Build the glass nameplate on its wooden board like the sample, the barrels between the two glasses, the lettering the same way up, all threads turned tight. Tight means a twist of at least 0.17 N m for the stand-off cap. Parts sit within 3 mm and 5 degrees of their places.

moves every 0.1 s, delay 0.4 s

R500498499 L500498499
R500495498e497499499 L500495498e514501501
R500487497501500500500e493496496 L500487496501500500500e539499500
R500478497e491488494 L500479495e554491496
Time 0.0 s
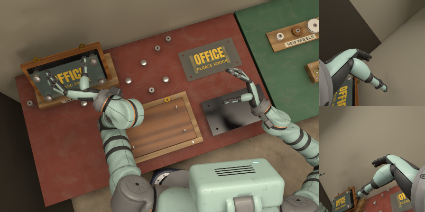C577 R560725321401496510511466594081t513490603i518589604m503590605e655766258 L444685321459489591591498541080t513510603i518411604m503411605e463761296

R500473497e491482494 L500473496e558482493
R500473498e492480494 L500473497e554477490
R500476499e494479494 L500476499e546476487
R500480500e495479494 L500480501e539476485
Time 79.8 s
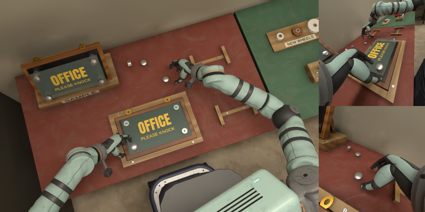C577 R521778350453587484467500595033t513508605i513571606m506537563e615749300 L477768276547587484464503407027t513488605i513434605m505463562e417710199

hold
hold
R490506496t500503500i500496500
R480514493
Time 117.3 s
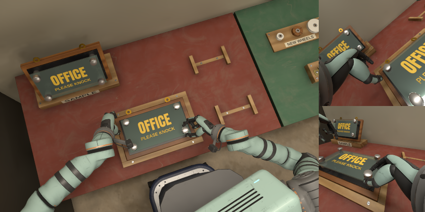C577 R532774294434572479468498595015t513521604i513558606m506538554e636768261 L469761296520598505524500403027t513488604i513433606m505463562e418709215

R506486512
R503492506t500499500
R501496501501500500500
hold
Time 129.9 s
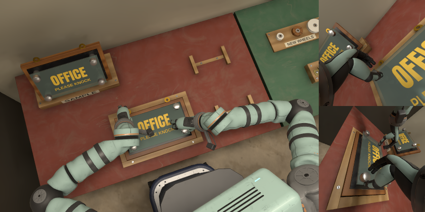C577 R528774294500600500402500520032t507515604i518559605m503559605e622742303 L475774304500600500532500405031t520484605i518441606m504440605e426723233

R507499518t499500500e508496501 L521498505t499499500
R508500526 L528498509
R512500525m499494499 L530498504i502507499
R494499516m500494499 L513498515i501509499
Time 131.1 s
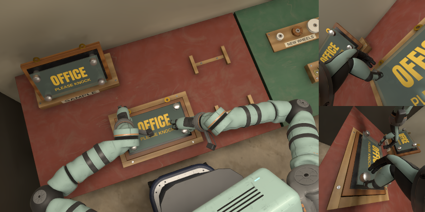C577 R528774294500600500402500520032t508515605i518559605m503560605e622743303 L475774304500600500532500405030t520484605i518441605m504441605e426724233

R507498517t499500500 L522498504t498499500
R508499526 L529498508t500501500i501502500
R512499526t499499500m499494499 L530499505i501508499
R494499517m500493499 L514498515i501510499
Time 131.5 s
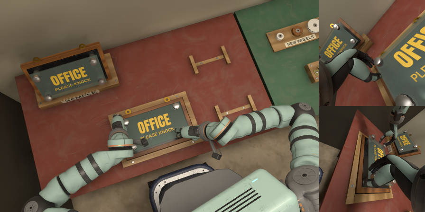C577 R533774288500600500402500520028t514520604i518560605m503562606e626744301 L472774295499600500532501405028t513481604i517440605m504440605e423721226

R473498505i499492499m500498500 L493498526i501503499
R478498493i500497500 L482498513i501500500m500504499
R494499484i500499500m500501500 L482499494m500501499
R495498480m500501500 L482499493m500501500
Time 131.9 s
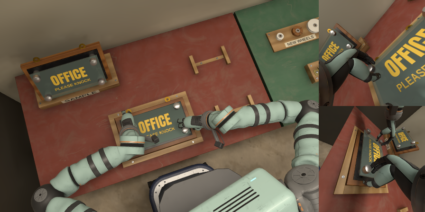C577 R534774298500600500402500519030t513519605i518564606m503560605e630740302 L481774300499600500532500405031t512481604i517440605m503435606e427726233

R493498481t505504500m500501500 L481499496t495499500i500499500m500499500
R509499481t506507499 L488499482
R527499484t504507499 L501499469t494490499e493494483
R521499500t500502500 L514499483t497496499
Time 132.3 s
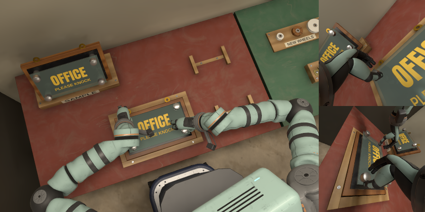C577 R528774294500600500402500520032t509515605i518559605m503559605e622742304 L475774304500600500532500405030t519484605i518441605m503441605e426724233

R507499518t499500500 L522498505t499499500
R508499526 L528499509
R512499526t499499500m499494499 L530499505t501501500i501508499
R494499517m499494498e490501504 L513498515i500509499
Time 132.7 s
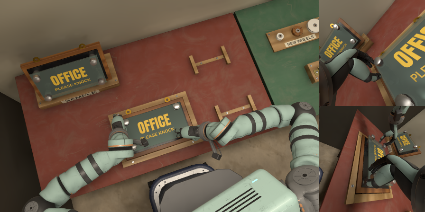C577 R533773288500600500402500520028t514520604i518559605m504562606e626744302 L472774295499600500532501405029t512481604i518439605m503440605e423721225

R473498505i499492499m500498499 L492498526i500504500m502510499
R478498493i500497500m500501500 L483498513i500500501m501504499
R494499484i500499500m500501501 L483499494m500501500
R495499480i500501500 L481498493i500499500
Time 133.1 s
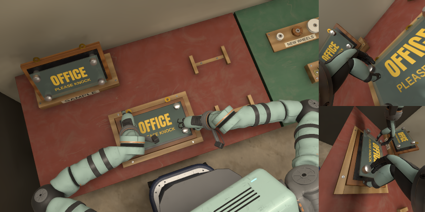C577 R534774298500600499402500519030t513519604i518564606m503560605e631739302 L481774300499600500532500405031t512481604i518440605m503435606e427726233

R489498482t506503500 L480498500t495498500
R490498489t507507500 L484499502t491495500
Rt505509500 Lt488489500
Lt484485499
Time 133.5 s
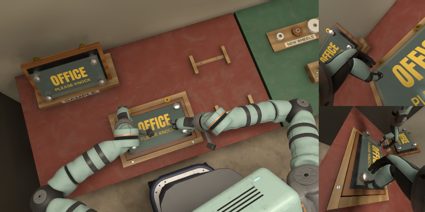C577 R528774294500600500402500520031t507515604i518559605m503560605e622742304 L475774304500600500532500405030t520484605i518441606m504441605e426724233

Rt499501500 Lt491483498
Rt498499500 Lt496488497
Lt501499500
R503499498t497498500 L503497498t503504501
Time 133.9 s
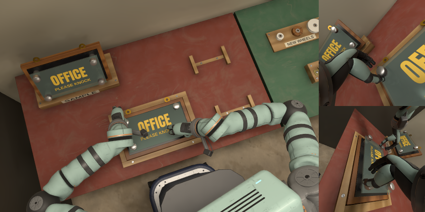C577 R525773291500600500402500520027t514520605i518560605m503560605e618744304 L470774304499600500532500405035t514489605i518441605m503441605e424722230

R503499499 L503497499t504506501
Rt497498500
L502499499t503503500
Lt504503501
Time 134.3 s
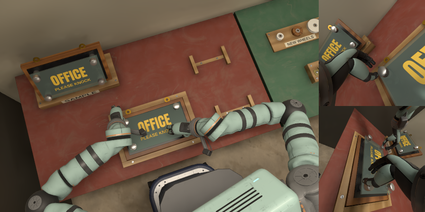C577 R524773291500600500402500520027t514520605i518560605m503560605e618744304 L470774304499600500532500405023t509476604i518441605m503441605e424722229

R502498499t497499500 Lt504504501
R507498497 L504498493t505504501
R524499490 L507499475t505505501
R533499488 L512498467e495498487
R519498503t501500500 L517498487t500501500e503503505
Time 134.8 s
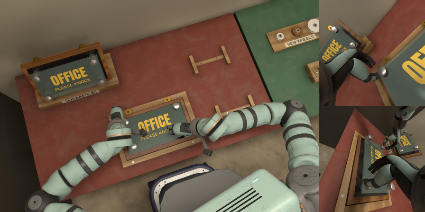C577 R525774291500600500402500520028t514519605i518560605m503560605e619744303 L470773304499600500532500405025t510479604i518441605m503441605e424722230

R506499520 L522499506t498498500
R509500528t502501500m499493498 L529499506i501508499
R510500524 L527499506i501511499
R490499516i499493500m500493498 L512499519i500512499
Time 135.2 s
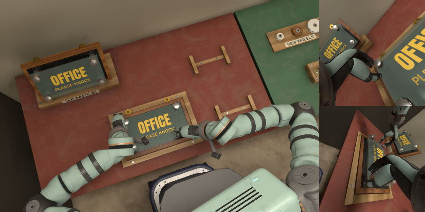C577 R533773288499600500402499520031t511518605i518560605m503563606e627744301 L473773296499600501532501405031t515483605i518437606m503441605e423722226

R474498504i499491499m500499500 L492497526i500504500m502507499
R481498490i500497500 L482497509i500499500m501503499
R494498482i500500499m500502501 L481499492i500497500m500501500
R493498480i500501500 L481499494
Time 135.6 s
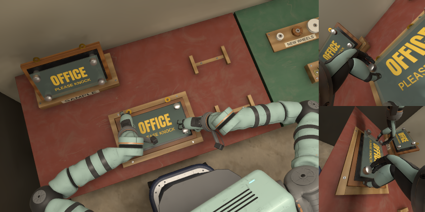C577 R534774297500600499402500519032t512519605i518566606m503560605e631739302 L480774299499600500533500406033t513481605i518439605m502432607e427726234

R495498481m500501500 L483498495t495498499
R515499481t505506500 L491499478
R528499486t502503499 L503499469t491492498
R517499504t500501500 L515499487t497497499
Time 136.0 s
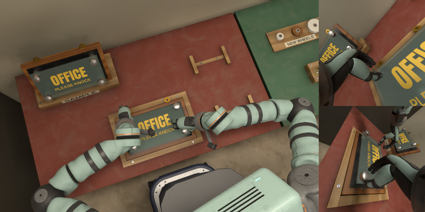C577 R528773295500600500402500520029t510517605i518558605m503559605e623741304 L476773304500600500532500405029t517483605i517442605m504440605e426724233

R506499520 L523499506t500499500e510509521
R510499528m499495499 L530499507i501506500e513510525
R510499525 L529498507t501501501i503510500
R489499517m499491498 L511498520i501511499
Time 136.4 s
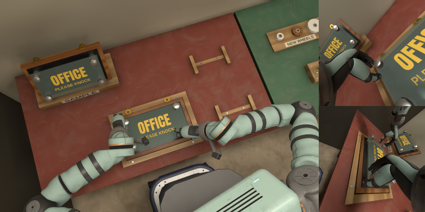C577 R533773287500600500402500520029t513519605i518559605m504563606e627743302 L472773296499600500532501405030t513482604i517438605m503440605e423722225

R472499504i499492499m500498500 L490498527i501503499m502508498
R480498491i500498500m500501500 L481498510i500499500
R494498483 L481498493m500501500
R494498480 L481498494
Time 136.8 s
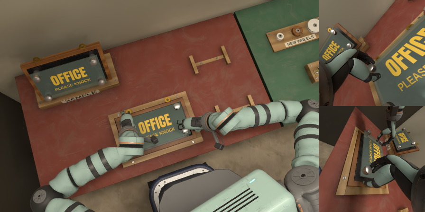C577 R534773297500600499402500519032t513519605i518566606m503561605e631739303 L481774299499600500533500405032t512481604i517439606m502433607e427726234

R496498480t505504499 L483498493t494501500
R516498480t507508499e514506491 L491499475t490496499
R530499485 L502500465t488492499
R518499503t500501500 L515499485t494496499
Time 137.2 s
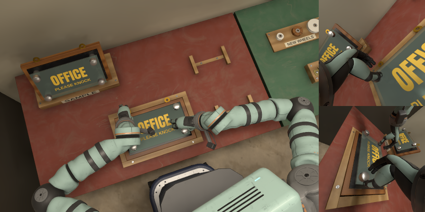C577 R528774295500600500402500520031t509516605i518559605m503559605e622741305 L476773304500600500532500405027t520481605i518441605m504441605e426724233

R507499520m500495499 L523499506t498499500
R511500527m500493499 L531499507i501507499m500499500
R511500525 L529498506
R488499517m500491498 L511497520i501511498m502506498
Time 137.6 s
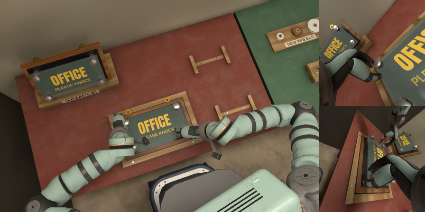C577 R533773287499600500402500520030t514520604i518559605m503564606e627743301 L472773295499600501532501405030t514482604i518438606m503441605e423722225

R470498504i499490498m500498499 L490498528i500503499m502508498e501493509
R480498491i500497499m500501500 L481499511i500499500m501504499
R495498483i499500500 L482499494m500501500
R494498480i500501501 L481498494
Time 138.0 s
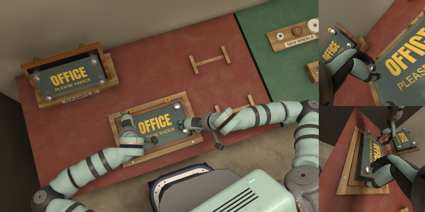C577 R535774297500600499402500519032t513519604i519567606m504560606e631739302 L480774298499600500533500405033t512481604i517439605m502432607e428727233

R495498481t504504500 L482498493t494501500
R515498480t505507500 L490499474t490499500
R530499485t503506500 L502499465t488494499
R519499503t500501500 L515499485t492496499
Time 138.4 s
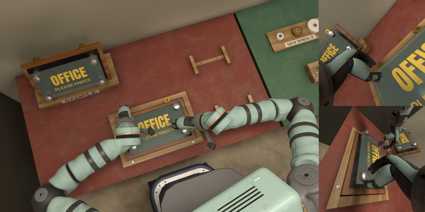C577 R528774295500600500402500520030t509516604i518559605m504559605e622741304 L476774305500600500532500405027t519481605i518441605m504441605e426724233

R507499520 L523499506t497498500
R511499527m499493499 L530499506i501507499
R511500525 L529498506t501500500
R489499516i498493499m499491498 L511498519i501511499
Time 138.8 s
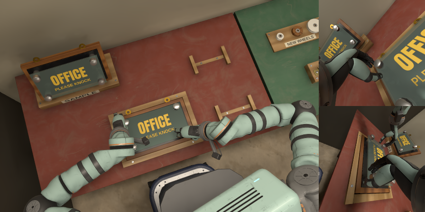C577 R533773287499600500402499520030t514520605i518559606m504565606e627742302 L472773296499600501532501405031t515483605i517437605m503440605e423722225

R473498503i498490498m500498499 L491497525i500503500m502510498
R486498490i500497499m500501500 L484498504i500500501
R505498484i500499500 L487499484m500501500
R508498488i500501501 L495498485i500499500
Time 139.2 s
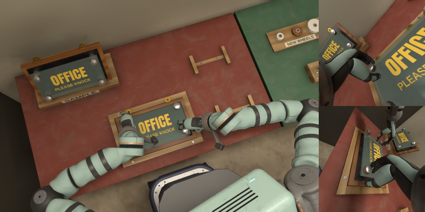C577 R535774297500600499402500519032t513519605i519568606m504561606e631738303 L480774299499600500533500405033t512481604i518439605m502432606e427727234

Ri500501500 L500498495
R502499500 Lm500499500
hold
hold
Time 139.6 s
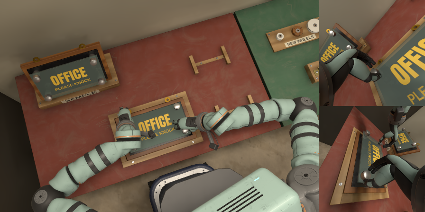C577 R530773294500600500402500520028t512519605i518559605m503559605e625740304 L476774301499600500532500405028t514482604i518441606m504441605e426725231

hold
R499499499 L499498498
R498499499 L498499499e499496500
R499499499
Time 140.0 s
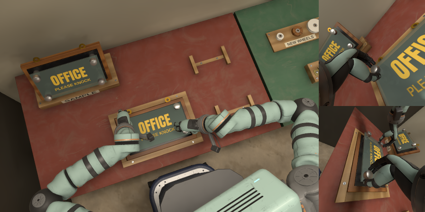C577 R531773294500600500402500520028t513519605i518560605m503560605e626740304 L476774300499600500532500405028t513481604i518441605m504440605e426725231

hold
hold
Rt500502500m500499500 L501498499
Rt500505500i500496500m500495500 Lt500496500i500504500m500504500
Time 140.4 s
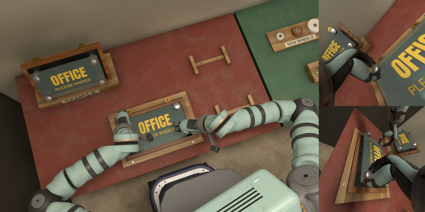C577 R531773293500600500402500520028t513519605i518560605m503560605e625740304 L475774300499600500532500405028t513481604i518441605m504440605e425724230

R501499499t500505500 L501499499
Rt500505500i500496500m500495500 Lt500496500i500504500m500504500
Rt500499500i500496500m500495500 Lt500496500m500504500
Rt500499500i500496500m500499500 Lt500499500i500499500m500504500
Rt501510498i500496499m500497499 Lt500502500m500504500
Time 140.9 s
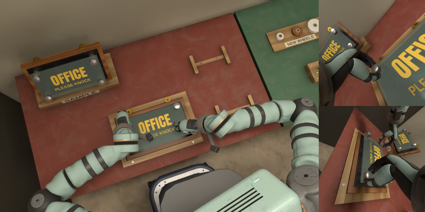C577 R530774293500600500402500520023t513521605i518558605m503557605e625740304 L475774300499600500532500405025t513480604i518443605m504442605e425724230

Rt502523492i499489496m500494497 Lm500504500
Rt504533485i499483492m501490495 Lt500497500i500502500m500500499
Rt504533484i499482492m501489495 Lt501487497i500509498m500503499
Rt503532485i499481492 Lt502478493i499515496m500506497
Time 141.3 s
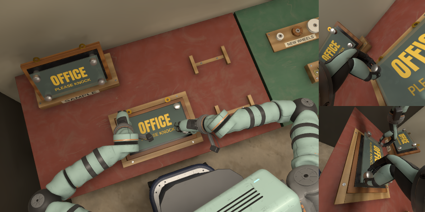C577 R530774293500600500402500520020t513521605i518555605m503554606e625740304 L475774300499600500532500405020t513478604i518443605m504446605e425724230

Rm500488495 Lt502478492i499515495m500507497
hold
Lt502478492i500516494m501507497
hold
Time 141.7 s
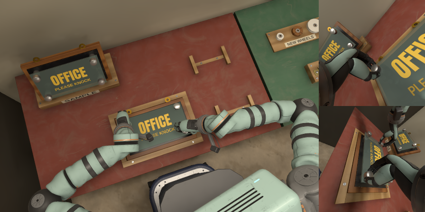C577 R531774293500600500402500519016t513525604i517553604m504554605e625740304 L475774300499600500532500405017t513476604i518444605m503447605e425724230

Li499516494
Lt502474489i498518493m500508497
Lt503471487i498520492m500509496
Lt503470486
R501498501501504500500 L500498499500503500500t502477491i500516494m500507497
R501498501501509500500 L500498499500508500500t502479492i501515495
R500498501500511500500 L500498500500510500500t501478491i501516494
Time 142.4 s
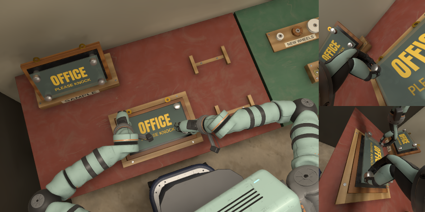C577 R531774293500600500402500519016t512525604i515554604m503554605e625740304 L475774300499600500532500405015t513475604i517445605m503449604e425724230

R500498501500511500500 L501498500500511500500
R501498501500511500500 L501498500500511500500t500474489i500518493
R501498501500511500500 L501498500500511500500t500471487i499521492m501507497
R501498501501512500500 L501498500500511500500t500470486i499522491m501508497
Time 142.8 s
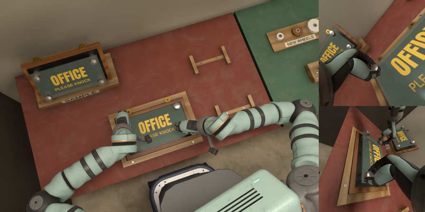C577 R531774293500600500404500527016t512525604i515554604m503554605e625741303 L475774300499600500524500403015t514475604i517445605m503449604e425723229

R501498500501512500500 L501498500500511500500t499470486
R501498500500511500500 L501498500500511500500
R501498501500511500500 L501499500500511500500t497470486m502508496
R501498501500508500500 L501499500500508500500
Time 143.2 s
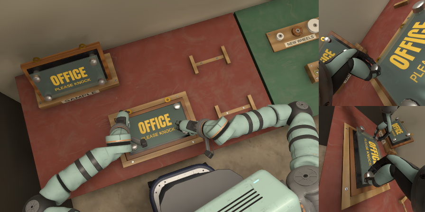C577 R530774293500600499409500542016t511525604i515553604m503554605e623744302 L475774300499600500508500400015t516475604i517445605m502450604e423721227

hold
hold
R501498501501506500500 L501498500500506500500
R501498500501511500500 L501498500500511500500
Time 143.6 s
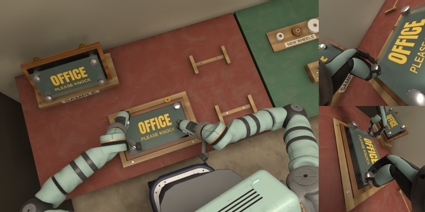C577 R530774293500600499417500556016t510525604i516553604m503554605e620747301 L475774300500600500492500400013t517474604i521446605m503450604e422719225

R501498500500513500500 L501499500500512500500
R501498501500513500500 L501498500499512500500t495470485
R501498500500512500500t510531485i501482493 L501498500499513500500
R501498500500512500500 L501498500500513500500
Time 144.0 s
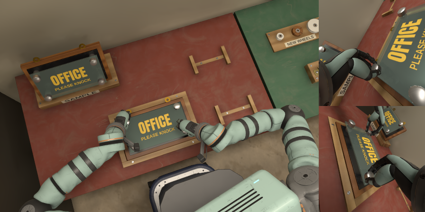C577 R530774293500600500422500562016t509525604i516553604m503554605e618748300 L475774300499600501486500401013t517474604i522446605m503450604e421718224

R501498500500513500500 L500498500500512500500
R500498500501513500500t511531485i499484494m501487494 L500498500500512500500
R500498500501512500500 L500498501500513500500
R500498499500512500500t513531485 L500498500500513500500t493471486
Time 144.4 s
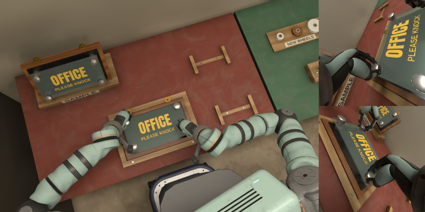C577 R530774293500600500434500575015t507526604i518552604m502554605e614752298 L475774300500600500468500405013t518474604i522446605m503450604e420715223

R499498499500512500500 L501498500500513500500
R499498499500512500500t515531485i496485493 L501498500500512500500
L501498500500508500500
Lt491471486i495522490
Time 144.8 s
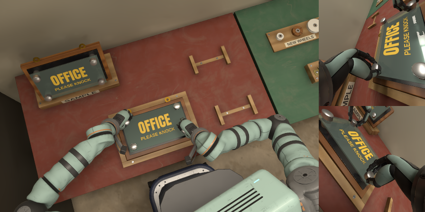C577 R530774293499600500450500586013t506527603i521551604m502554605e609757293 L475774301500600500451500413013t519474604i522445605m503450604e420713224

R500498500500501500500t517531485
hold
Rt513524491i497488495m501490496 Lt495477491i498518494m501506497
Rt504509498i499496499m501496499 Lt496492498i500506498m501502499
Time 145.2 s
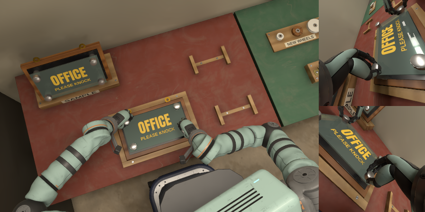C577 R530774293499600500461500592013t506526603i520551604m502554605e605762287 L474774301500600501440501420013t519474604i521445605m503451604e420711224

R500497499t498500500i501500500m500501500 Lt500501500i501500500m500499500
R500498499t498500500i501501500m500501500 Lt499501500i500499500m500498500
Rt499499499i500502499m500502499 Lt499502500i500499500m500497500
Rt500499499i500502500m500502500 Lt499502500i500498500m500497500
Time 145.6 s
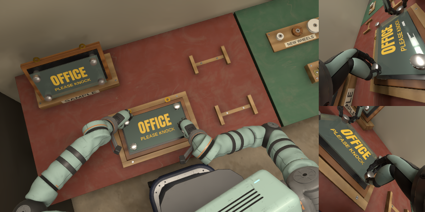C577 R530774293500600500461500592015t508526604i520551604m502554605e605762287 L474774301500600501440500420013t519474604i519444605m503451604e420711224

R501498499t502494499i500506500m500506499 L501498499t498505500i500495500m500492501
R501496499t505491500i499509501m501507500 L501496499t495508500i499492500m500488501
R501495499t506493501i498507501m501505500 L501495499t495506500i498495500m501491500
R501492499t505497501m501501501 L501492499t495503500i498499500m501496500
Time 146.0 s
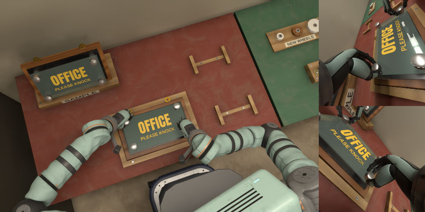C577 R529774293499600500462500592019t505523604i521553604m502557605e604762287 L474774301500600500439500420019t520477604i520442605m503449604e420711225

R501490500t503500501i498501500 L502488499i499502500
R501492500500497500500i499501500 L502486499
R502496499500493500500 L501487499
R502497499500489500500 L501491500
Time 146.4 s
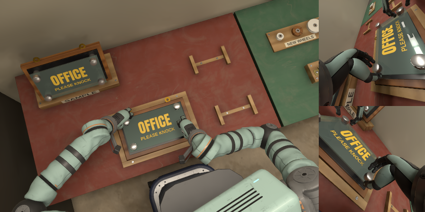C577 R529772293499600500462500592034t510515604i519561605m503563605e604763286 L474773301500600500439500421034t515483604i519436606m503438605e420711224

R502497500500486500500
R502497500500485500500
R502497500500484500500
R501497500500483500500e517483516
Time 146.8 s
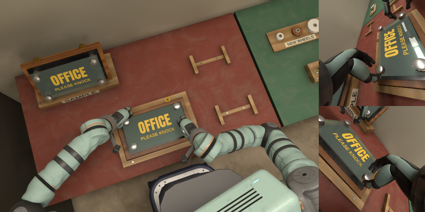C577 R529770293500600500455500589034t512516605i518562605m503562606e604762287 L474768301500600500439500420033t513484604i518438606m504438605e419708224

R501497500500483500500
R502497499499483500500
R502497499499483500500
R502497500500483501500 L501498499
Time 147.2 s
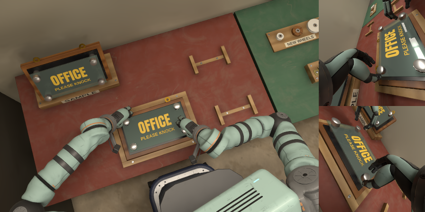C577 R530769293500600500435500576034t512516605i518562605m503562606e610755295 L474767301500600500439500420033t513484604i518438606m504438605e419707224

R502497501500483501500
R502497500500483500500
R501497499500484500500
R501498500500485500500
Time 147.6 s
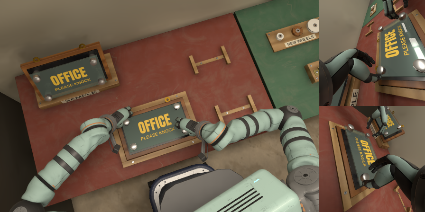C577 R530769293500600500417500556034t512516605i518562605m503562606e617749300 L474767301500600500439500420033t513484604i518438606m504438605e419707224

R501498500500487500500
R501498499500491500500
R501498499500494500500
hold
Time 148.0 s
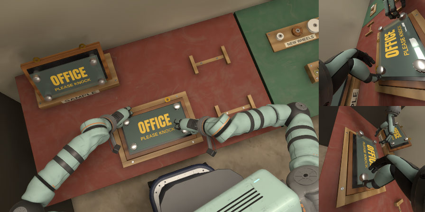C577 R530768294500600500406500533034t512516605i518562605m503562606e621745302 L474767301500600500439500420033t513484604i518438606m504438605e419707224

hold
R501504499t500503500i500497500m500498500
R502509499500499500500t501507499i500496500m500497499
R502511499t500503500i500498500
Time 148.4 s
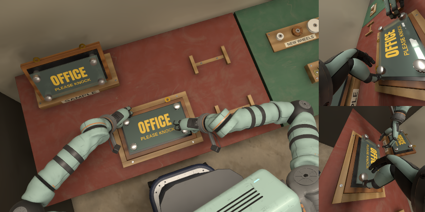C577 R530768294500600500402500521034t512516605i518562605m503562606e623743303 L474767301500600500439500421033t513484604i518438606m504438605e419707224

R500510501m500499500
R492506509
R486502515t500499500
R493500503500500500500
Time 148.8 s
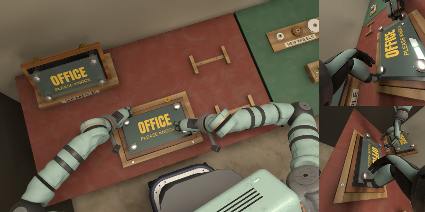C577 R531771294500600500402500520027t513520604i518559605m503560605e624744302 L474767301500600500439500420033t513484604i518438606m504438605e419707224

R501498487t501504499
R498498481
R494498480t506505500
R510498477t512508500
